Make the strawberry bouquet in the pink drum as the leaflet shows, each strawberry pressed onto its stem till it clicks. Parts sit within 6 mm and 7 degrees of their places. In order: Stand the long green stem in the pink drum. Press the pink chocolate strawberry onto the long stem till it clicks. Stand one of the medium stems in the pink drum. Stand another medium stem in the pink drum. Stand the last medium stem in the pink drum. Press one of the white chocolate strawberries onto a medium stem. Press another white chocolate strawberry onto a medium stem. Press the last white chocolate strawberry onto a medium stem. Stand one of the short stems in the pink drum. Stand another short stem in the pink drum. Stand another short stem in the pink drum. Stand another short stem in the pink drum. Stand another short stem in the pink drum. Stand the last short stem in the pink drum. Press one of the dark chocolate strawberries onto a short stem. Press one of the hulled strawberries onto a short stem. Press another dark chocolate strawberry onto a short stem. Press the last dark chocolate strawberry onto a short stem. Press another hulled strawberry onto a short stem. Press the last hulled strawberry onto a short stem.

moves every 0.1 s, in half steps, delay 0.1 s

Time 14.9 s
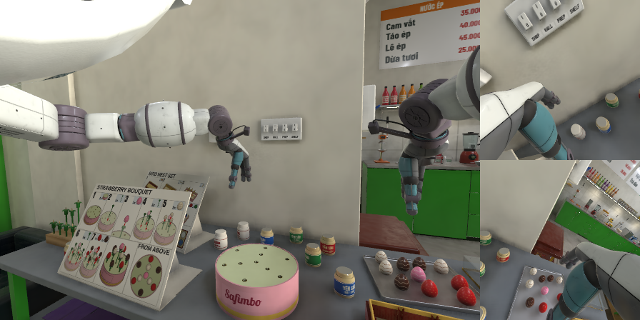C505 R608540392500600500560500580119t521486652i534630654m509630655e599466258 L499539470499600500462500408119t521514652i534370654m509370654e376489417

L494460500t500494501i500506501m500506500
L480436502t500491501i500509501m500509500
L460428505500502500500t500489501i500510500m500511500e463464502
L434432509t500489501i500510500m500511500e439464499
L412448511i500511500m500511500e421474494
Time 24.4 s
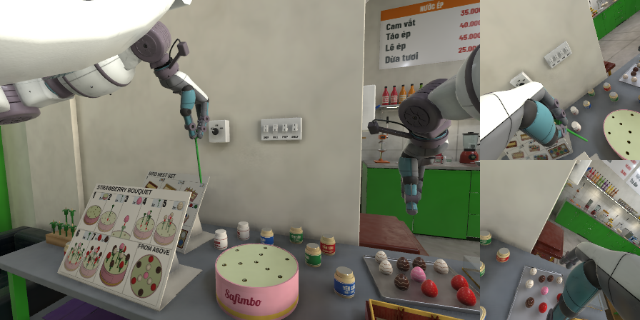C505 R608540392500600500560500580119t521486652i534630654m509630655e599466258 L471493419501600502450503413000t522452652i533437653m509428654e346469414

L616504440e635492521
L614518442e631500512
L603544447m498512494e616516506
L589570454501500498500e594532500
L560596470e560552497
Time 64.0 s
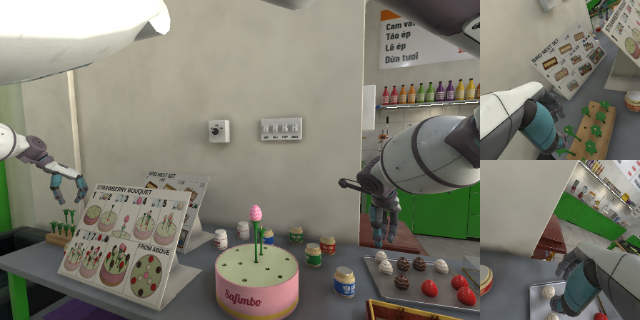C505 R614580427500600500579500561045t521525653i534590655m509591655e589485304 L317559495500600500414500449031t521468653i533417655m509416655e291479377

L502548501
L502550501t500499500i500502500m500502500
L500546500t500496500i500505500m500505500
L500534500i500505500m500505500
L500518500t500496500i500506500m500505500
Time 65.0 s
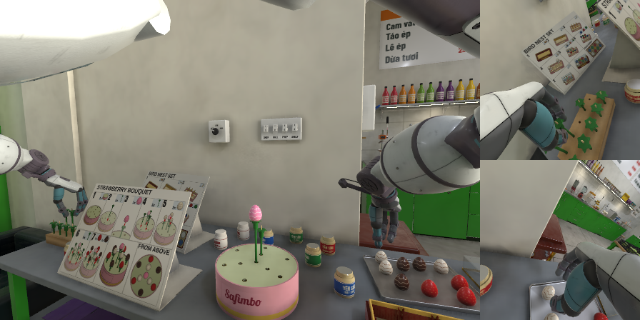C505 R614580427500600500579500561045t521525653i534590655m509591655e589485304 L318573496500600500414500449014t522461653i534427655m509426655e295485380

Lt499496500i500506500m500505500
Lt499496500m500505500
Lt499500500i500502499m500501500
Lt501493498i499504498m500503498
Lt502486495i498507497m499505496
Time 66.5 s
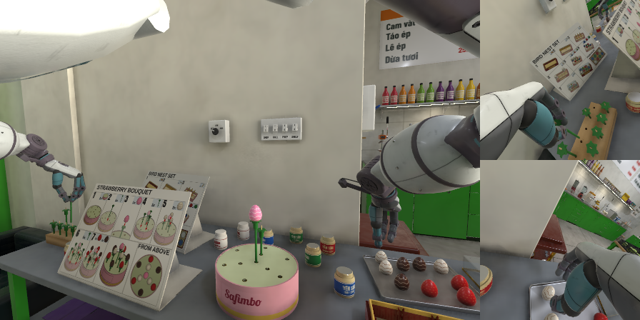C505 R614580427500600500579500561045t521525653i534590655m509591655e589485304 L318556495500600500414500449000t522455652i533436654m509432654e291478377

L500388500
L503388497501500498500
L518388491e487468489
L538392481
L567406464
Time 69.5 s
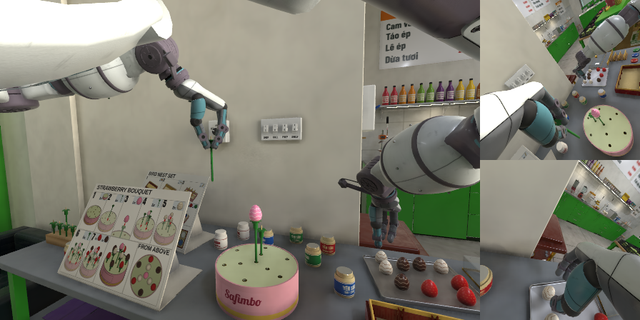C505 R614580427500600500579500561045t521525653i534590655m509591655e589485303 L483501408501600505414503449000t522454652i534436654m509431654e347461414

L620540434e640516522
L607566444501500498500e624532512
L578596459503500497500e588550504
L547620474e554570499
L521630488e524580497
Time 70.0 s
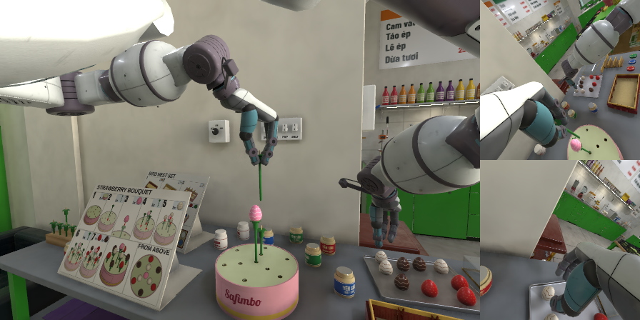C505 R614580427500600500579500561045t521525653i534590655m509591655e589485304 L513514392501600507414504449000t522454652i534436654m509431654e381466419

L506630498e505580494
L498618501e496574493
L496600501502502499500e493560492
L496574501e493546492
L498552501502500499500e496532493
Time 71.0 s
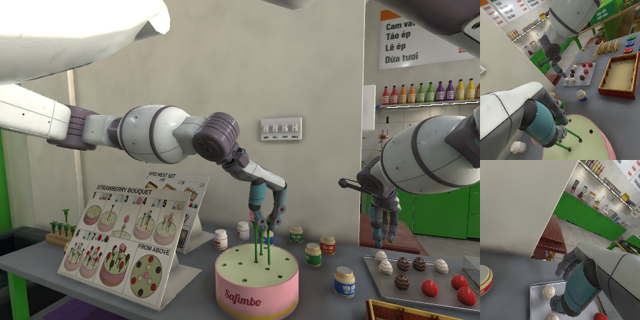C505 R614580427500600500579500561045t521525653i534590655m509591655e589485304 L516551391502600508414505450000t522454652i534436654m509431654e384489417

L499504498504500501500
L498508499507500504500
L498512499
L498510501
L500512500
L500510500
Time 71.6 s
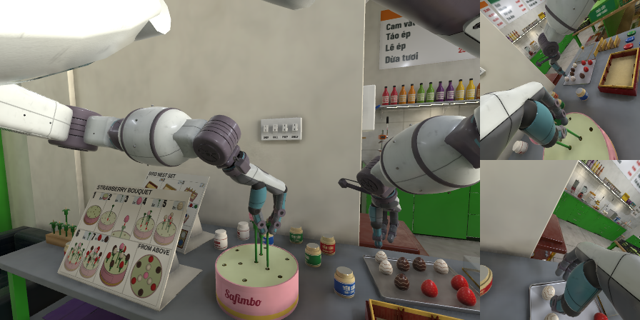C505 R614580427500600500579500561045t521525653i534590655m509591655e589485304 L515553390500599511414506450000t522454652i534436654m509431654e385490417

L500512500
L500512500
L500512500
L500510500
L500510500
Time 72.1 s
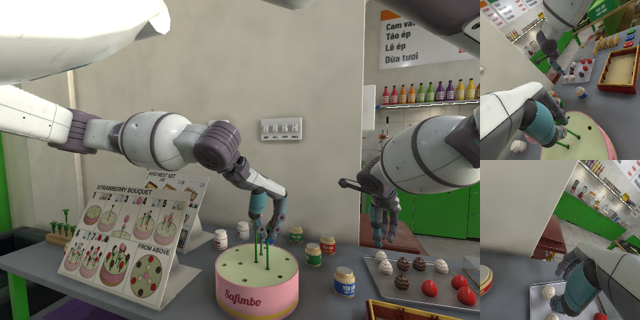C505 R614580427500600500579500561045t521525653i534590655m509591655e589485304 L515556391500599511414506450000t522454652i534436654m509431654e385491416

L500512500
L500512500
L500510500e502500501
L500510500
L500510500
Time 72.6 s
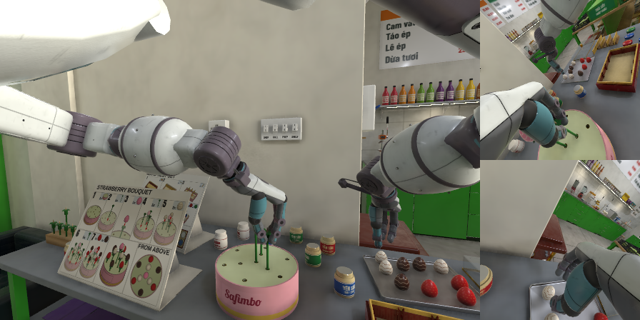C505 R614580427500600500579500561045t521525653i534590655m509591655e589485304 L515559390500599511414505450000t522454652i534436654m509431654e385493416

L500510500
L500510500
L500512500
L500512500
L500512500
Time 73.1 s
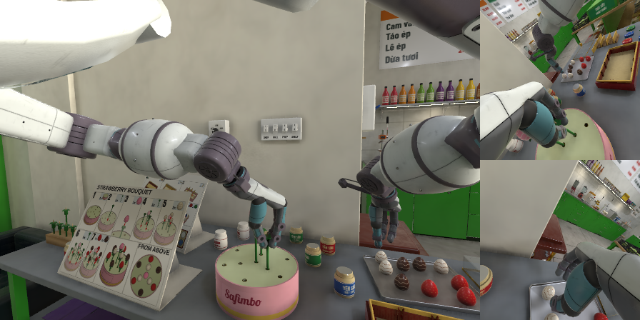C505 R614580427500600500579500561045t521525653i534590655m509591655e589485303 L515562391500599511414506450000t522454652i534436654m509431654e385495416

L500512500
L500510500
L500510500
L500508500
L500500500
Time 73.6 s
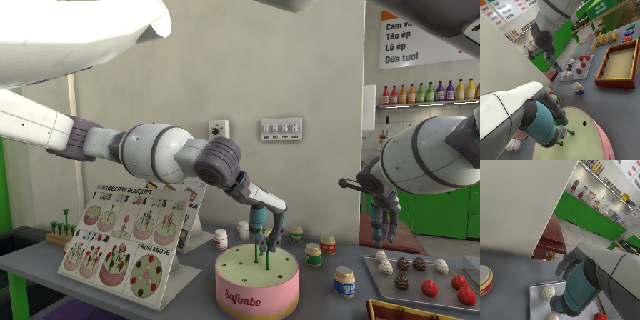C505 R614580427500600500579500561045t521525653i534590655m509591655e589485303 L515565391500599511414506450000t522454652i534436654m509431654e385496415

hold
hold
L500500500
Lt499486495i498504498m499509496
hold
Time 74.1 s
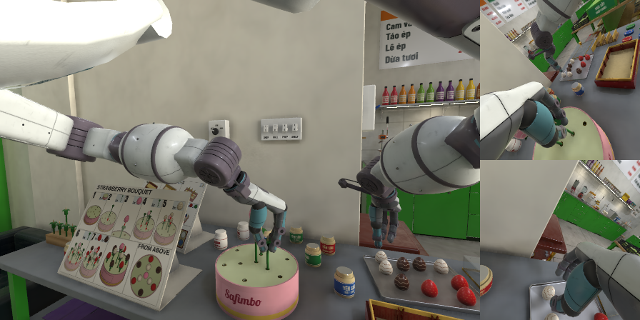C505 R614580427500600500579500561045t521525653i534590655m509591655e589485303 L515565391500599511414505450000t522454652i534436654m509431654e385496415

Lt499488496i499504499m499508497
Lt500495499i500502500m500504499
L500502500t500501500i500501500m500500499
Li500500499m500500499
Lt500501500i500499500m500499500
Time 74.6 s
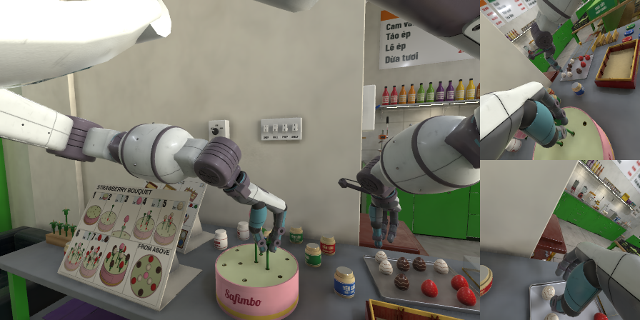C505 R614580427500600500579500561045t521525653i534590655m509591655e589485303 L515565391500599512414506450002t522456653i534436655m509431654e385496415

Li500498500m500499500
Lt500502500i500497500m500497500
L500492500t500507500i500492500m500492500
L500480500t500511500i501484500m500488500
L500466500t500512500i499484500m500488500
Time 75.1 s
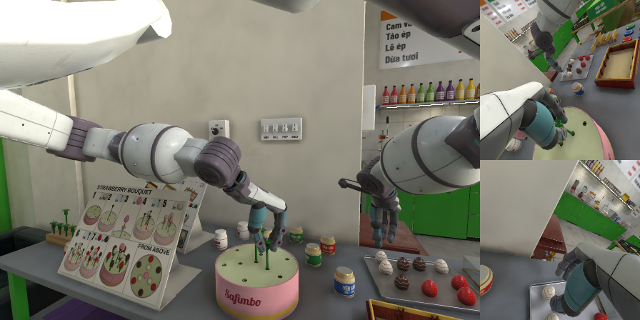C505 R614580427500600500579500561045t521525653i534590655m509591655e589485303 L515564391500599511414506450012t522460653i534430654m509425654e385496415

L500458500t499507500i499489500m500493500
L500440500e503460510
L500418500t500499501e503446512
L497392503500498500500e501434510
L491374505498494501500e496426509
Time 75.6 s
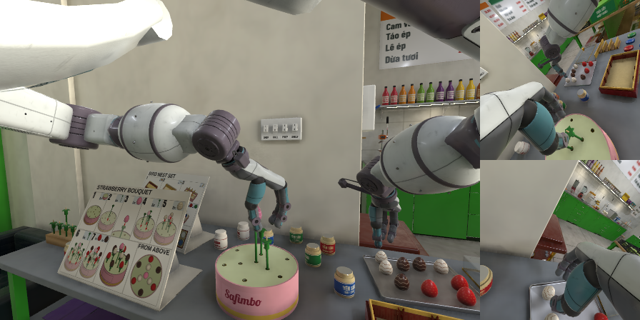C505 R614580427500600500579500561045t521525653i534590655m509591655e589485303 L515548390500599512414506450032t521468653i533416654m509416654e385488417

L468370518498492501500e471424508
L437380533498490501500e437430506
L402410551498488501500e396448499
L379442564496488501500e366466489
L365474572496488501500e348484477
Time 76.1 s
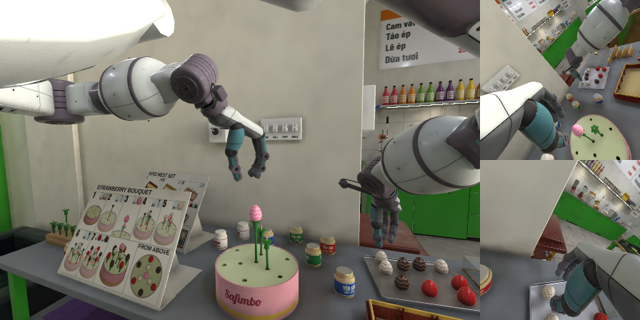C505 R614580427500600500579500561045t521525653i534590655m509591655e589485303 L500519398500599511418506443031t522467654i533416654m509416654e372471419

L360494576498488501500e340496465
L360506576498488501500e341502454
L360508576498488501500e346502442
L361508573498488501500e356502433
L361506573498488501500e364498425
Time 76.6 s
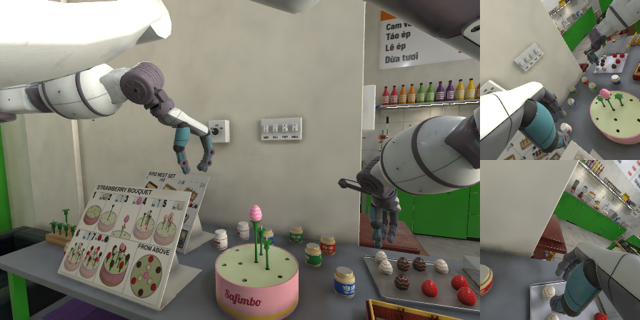C505 R614580427500600500579500561045t521525653i534590655m509591655e589485303 L463518418499600509425505434031t522467654i533416654m509416654e331469408

L361508573498490501500e375498420
L361510573496490501500e386498416
L361510573498488499500e398498413
L361508575498488499500e409494414
L359510574498488501500e422496418
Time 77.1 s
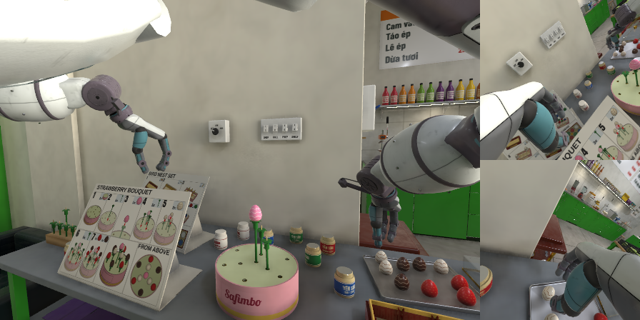C505 R614580427500600500579500561045t521525653i534590655m509591655e589485303 L426520437500600506432504427031t522467654i533416654m509416654e299469387

L361508573498488501500e432496422
L361506573498488501500
L361510573498488501500
L361510573500488500500
L361506575500488500500
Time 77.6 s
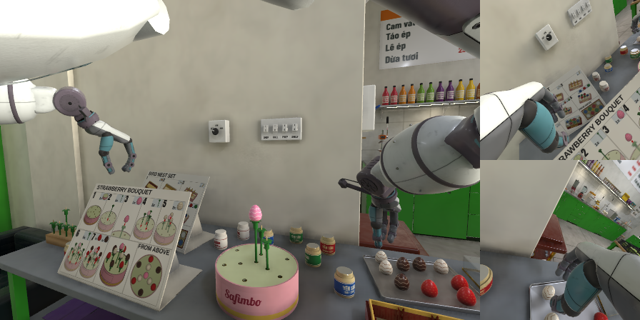C505 R614580427500600500579500561045t521525653i534590655m509591655e589485304 L389522456499600504440503420031t522467654i533416654m509416654e282468367

L361506573498488501500
L363510573498490501500
L361508573500490500500
L363510573500488500500
L361510573500488500500
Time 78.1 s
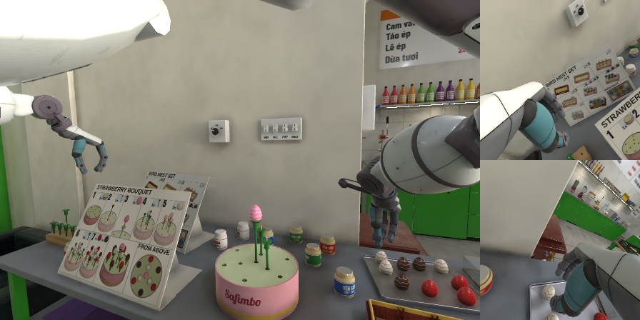C505 R614580427500600500579500561045t521525653i534590655m509591655e589485303 L353524476500600502448502415031t522467654i533416654m509416654e277467358

L363516573498488501500
L366528570498488501500
L375544565500488500500e512502526
L396568557500488500500e517504529
L409588551501488502500e522512531
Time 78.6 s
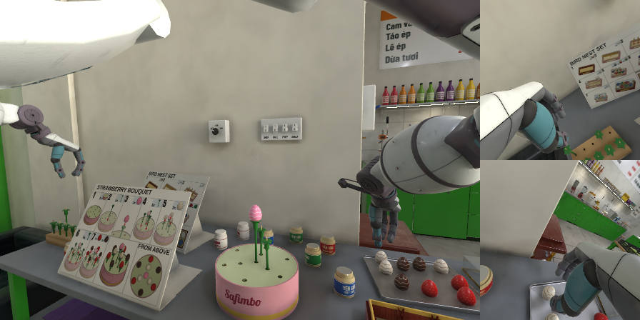C505 R614580427500600500579500561045t521525653i534590655m509591655e589485303 L320532493501600500456500410031t522467654i533416654m509416654e278468360

L439602534501490502500
L475610515501494502500
L493598504
L502566499
L504534499
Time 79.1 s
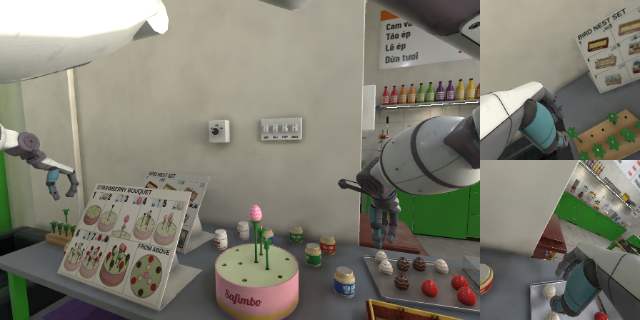C505 R614580427500600500579500561045t521525653i534590655m509591655e589485304 L308556499501600499462500408031t522467654i533416654m509416654e283473367

hold
L502504499
hold
L500502500
hold
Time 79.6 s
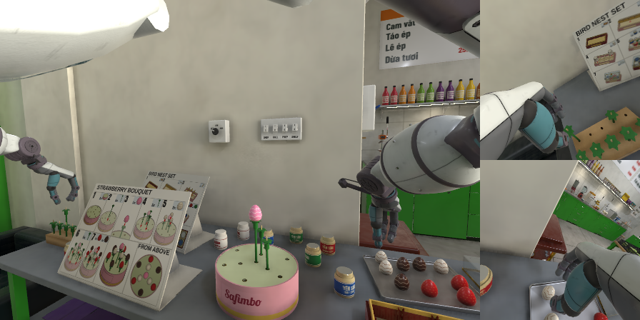C505 R614580427500600500579500561045t521525653i534590655m509591655e589484304 L308560499500600500462500408031t522467654i533416654m509416654e283474368

L500504500
L502520501
L502538501
L501550502
L499552502t500496499i500501500m500502500
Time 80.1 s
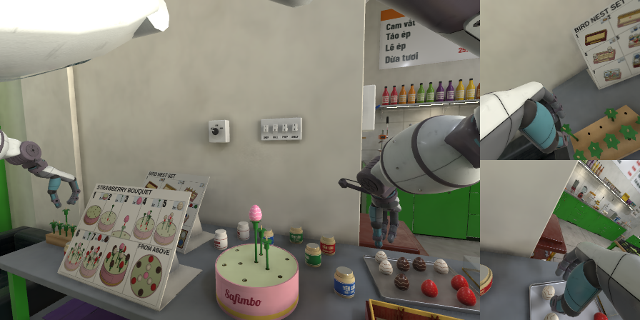C505 R614580427500600500579500561045t521525653i534590655m509591655e589484304 L308565499500600500462500408031t522467654i533416654m509416654e284476369

L501542502t500494499i500504500m500504500
L500530500t500494500e507502508
L500516500i500504500m500504500
L500508500t500497500i500504500m500504500
Lt500496500i500504500m500504500
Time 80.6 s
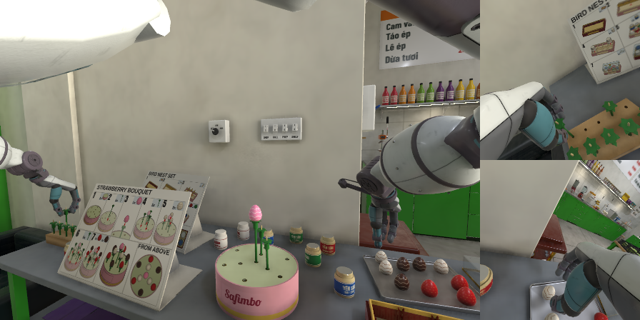C505 R614580427500600500579500561045t521525653i534590655m509591655e589485304 L308573500500600500462500408020t522461653i533421654m509420654e286478372

Lt500496500i500504500m500504500
Lt499496500i500504500m500504500
Lt499496500i500504500m500504500
Lt500496500i500504500m500504500
Lt500496500i500504500m500504500
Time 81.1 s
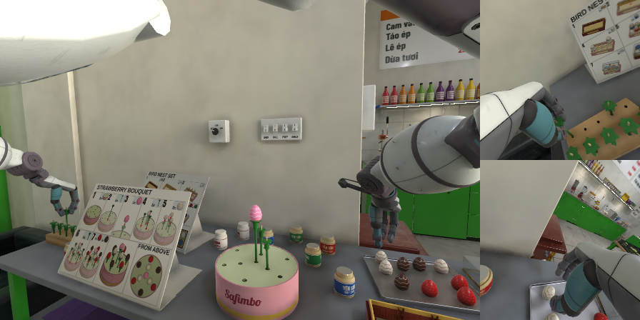C505 R614580427500600500579500561045t521525653i534590655m509591655e589485304 L308574500500600500462500408008t521456653i533427654m509427654e287478372

Lt500500499i500504500m500504500
Lt500497499i500501500m500501500
Lt501490497i499503499m499503498
Lt502483495i499505498m499505497
L500494500t502482494i499507497m499507496
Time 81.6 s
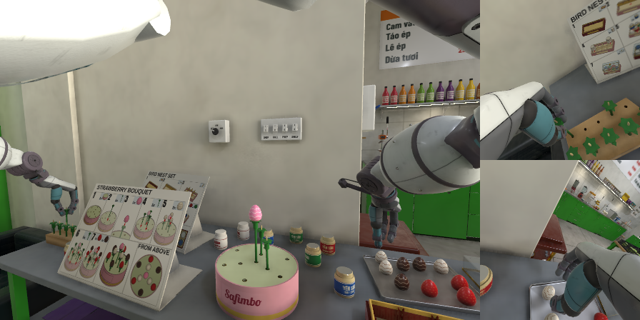C505 R614580427500600500579500561045t521525653i534590655m509591655e589485304 L308574500500600500462500408004t521454653i533429655m509429654e287478372

L500480500i499508497m500507497
L500460500m500507497
L502446499
L502434499t501486495
L500426500
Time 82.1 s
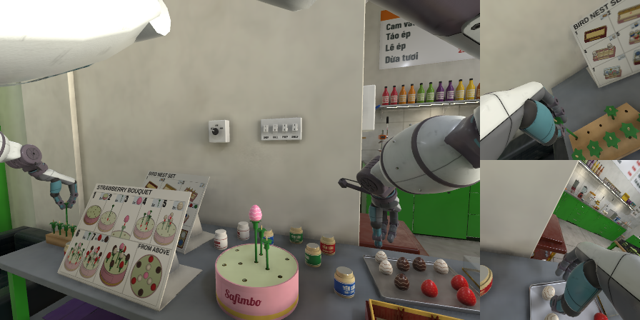C505 R614580427500600500579500561045t521525653i534590655m509591655e589485304 L308565500500600500462500408001t522451652i534430654m509429654e285476370

L498418499
L500404500
L502392499501498502500
L500386500501496502500
L502384499500496500500
